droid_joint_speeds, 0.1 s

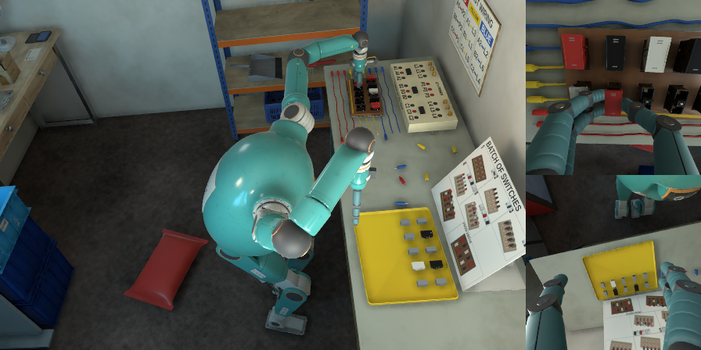R joints 8 139 67 105 -35 104 152, 320 -190 1153, 0 0 -100, 0 100 0, 126, tips 0 -75 146, 12 74 147, -12 74 147. L joints 137 128 -117 73 -83 86 -113, 302 728 876, 0 3 -100, 10 -99 -3, 17, tips 0 17 144, 12 -17 146, -12 -16 146. Torso joints 369. Base. Camera 315 -1017 2188, -20 64 -74, 98 17 -12

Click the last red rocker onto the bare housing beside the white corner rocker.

[0.00, 0.00, 0.00, 0.00, 0.00, 0.00, 0.00, 0.00, 0.000, 0.000, 0.000, 0.000, 0.000, 0.000, 0.000, 0.000, 0.000, -0.01, 0.00, -0.03, 0.00, 0.01, -0.04, 0.00, 0.99, 0.000, 0.000, 0.000, 0.000, 0.000, 0.000, 0.000, 0.000, 0.000, 0.000, 0.000, 0.000, 0.00]
